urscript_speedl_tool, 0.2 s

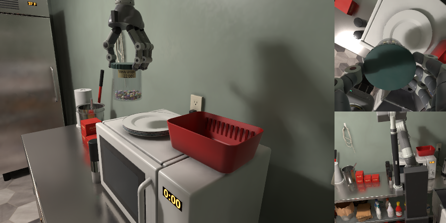R -137 40 708, -1 100 0, 92 1 -40, 99, tips 0 -63 176, 30 52 178, 0 59 178, -30 51 178. Camera 1502, 0 29 96, 100 -1 0

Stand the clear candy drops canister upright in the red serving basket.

speedl(in_tool([-0.046, 0.223, -0.017, 0.01, 0.00, 0.35]), a=5)
rq_move(114)
set_thumb([0.000, 0.000, 0.000])
set_index([0.000, 0.000, 0.000])
set_middle([0.000, 0.000, 0.000])
set_ring([0.000, 0.000, 0.000])
